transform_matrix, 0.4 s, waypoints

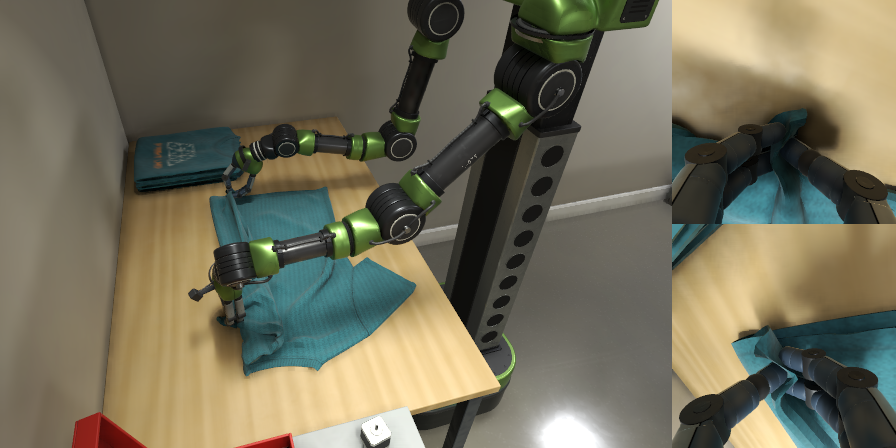R 663 -265 858, 50 4 -86, -83 32 -47, 0, tips 0 -5 144, 12 5 147, -12 4 145. L 729 196 837, 5 1 -100, 26 -96 1, 0, tips 0 5 144, 12 -7 147, -12 -8 145. Base. Camera 707 952 1716, -23 -73 -64, -96 29 1
right matrix: -0.254 -0.825 0.504 0.663 -0.948 0.316 0.041 -0.265 -0.194 -0.468 -0.862 0.858; gripper: 0.000; thumb: 0.000 -0.005 0.144; index: 0.012 0.005 0.147; middle: -0.012 0.004 0.145
left matrix: 0.963 0.264 0.050 0.729 0.264 -0.964 0.008 0.196 0.050 0.006 -0.999 0.837; gripper: 0.000; thumb: 0.000 0.005 0.144; index: 0.012 -0.007 0.147; middle: -0.012 -0.008 0.145
base: 0.000 0.000 0.000

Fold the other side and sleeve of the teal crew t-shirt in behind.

right matrix: -0.254 -0.826 0.504 0.670 -0.948 0.316 0.041 -0.265 -0.193 -0.468 -0.863 0.863; thumb: 0.000 0.024 0.124; index: 0.012 -0.023 0.130; middle: -0.012 -0.020 0.132
left matrix: 0.961 0.264 0.078 0.730 0.264 -0.964 0.008 0.195 0.077 0.013 -0.997 0.846; thumb: 0.000 -0.025 0.124; index: 0.012 0.020 0.131; middle: -0.012 0.014 0.133
